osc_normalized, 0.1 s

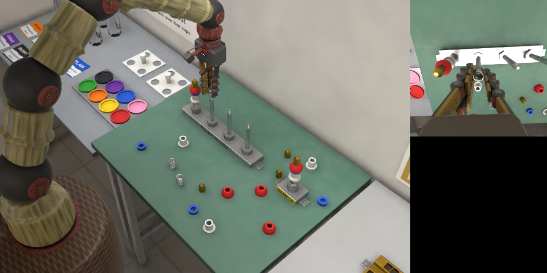R 671 89 180, 0 0 -100, -1 -100 0, 19. Base. Camera -88 -809 1203, 43 53 -73, 76 -65 -3

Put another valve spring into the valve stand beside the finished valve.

[0.002, 0.001, -0.049, 0.000, 0.000, 0.000, 1.00, 0.000, 0.000, 0.000]
